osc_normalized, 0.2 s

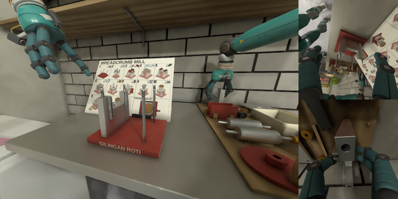R 562 -546 72, 20 -13 -97, 57 82 0, 36, tips 0 -27 145, 12 26 146, -12 26 146. L 531 68 196, -13 -41 -90, 96 -28 -1, 126, tips 0 75 146, 12 -74 147, -12 -74 147. Base. Head -20 14. Camera 196 -32 187, 91 -33 -24, -34 -94 0

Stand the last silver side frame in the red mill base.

[0.000, 0.000, 0.000, 0.000, 0.000, 0.000, 0.57, 0.000, 0.030, -0.001, 0.000, -0.028, -0.002, 0.000, -0.021, 0.001, 0.000, 0.000, 0.000, 0.000, 0.000, 0.000, -1.00, 0.000, 0.000, 0.000, 0.000, 0.000, 0.000, 0.000, 0.000, 0.000, 0.000, 0.000, 0.000, 0.000, 0.000]
